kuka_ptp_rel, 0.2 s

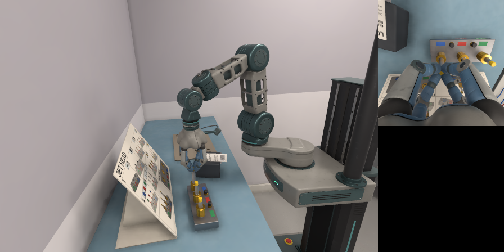R joints 17 -41 0 121 0 59 -26, 496 72 141, 1 0 -100, 65 76 0, 7, tips 0 -12 157, 13 0 157, 0 14 157, -13 0 157. Torso joints 594. Base. Camera 521 764 568, -2 -94 -35, -100 5 -6

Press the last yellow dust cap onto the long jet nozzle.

PTP_REL {A1 0.01, A2 -0.01, A3 0.31, A4 0.33, A5 -0.01, A6 -0.63, A7 0.00}
GRIP(0.0)
